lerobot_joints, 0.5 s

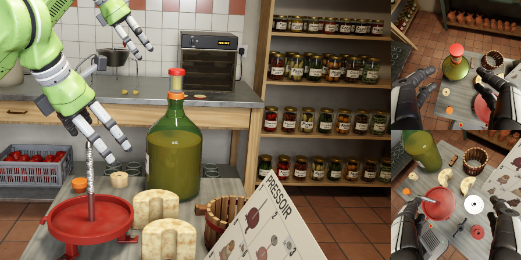R joints -11 16 37 81 150 139 -166, 596 -1 311, 30 43 -85, 74 -67 -8, 126, tips 18 -74 147, 18 74 147, -18 74 147, -18 -74 147. L joints 19 -1 88 53 47 -131 137, 591 378 438, 55 20 -81, 33 -94 0, 77, tips 18 47 146, 18 -47 147, -18 -46 147, -18 47 147. Torso joints 718. Camera 838 -675 564, -8 95 -31, 99 10 5
{"right_j1.pos": -11.3, "right_j2.pos": 15.8, "right_j3.pos": 37.2, "right_j4.pos": 81.0, "right_j5.pos": 149.6, "right_j6.pos": 138.8, "right_j7.pos": -166.0, "right_grip.pos": 100, "right_thumb_x.pos": 18.4, "right_thumb_y.pos": -73.8, "right_thumb_z.pos": 146.7, "right_index_x.pos": 18.4, "right_index_y.pos": 73.6, "right_index_z.pos": 146.7, "right_middle_x.pos": -18.4, "right_middle_y.pos": 73.6, "right_middle_z.pos": 146.7, "right_ring_x.pos": -18.4, "right_ring_y.pos": -73.6, "right_ring_z.pos": 146.7, "left_j1.pos": 19.5, "left_j2.pos": -1.1, "left_j3.pos": 87.7, "left_j4.pos": 53.4, "left_j5.pos": 47.4, "left_j6.pos": -130.6, "left_j7.pos": 137.3, "left_grip.pos": 61, "left_thumb_x.pos": 18.4, "left_thumb_y.pos": 46.7, "left_thumb_z.pos": 146.4, "left_index_x.pos": 18.4, "left_index_y.pos": -46.7, "left_index_z.pos": 146.6, "left_middle_x.pos": -18.4, "left_middle_y.pos": -46.5, "left_middle_z.pos": 146.6, "left_ring_x.pos": -18.4, "left_ring_y.pos": 46.6, "left_ring_z.pos": 146.6, "t1.pos": 718.4}

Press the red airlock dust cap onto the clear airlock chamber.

{"done": true}
